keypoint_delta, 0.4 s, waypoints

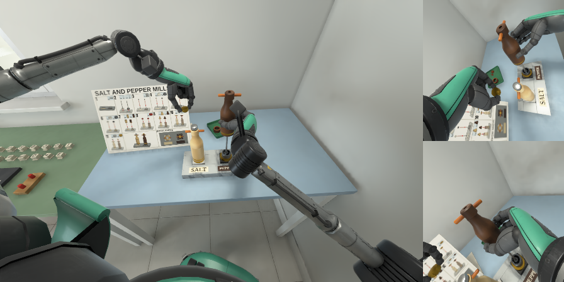R 54 283 397, -50 35 79, 84 -4 54, 47, tips 15 14 124, 21 75 125, 4 75 125, -13 73 121, -28 90 109. L -101 255 430, 1 100 0, -84 1 -54, 9, tips 15 -30 124, 15 -65 126, 7 -45 63, -10 -43 56, -22 -41 51. Base. Head 21 40. Camera 529, -2 70 71, 100 3 0

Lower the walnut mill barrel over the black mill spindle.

R502514500512499508488501492t501518498i500489498m500495499r500499500l500500500 L500500501507501505491501495t501485495i503515495m500500500r500500500l501500500 B500500500 E496499
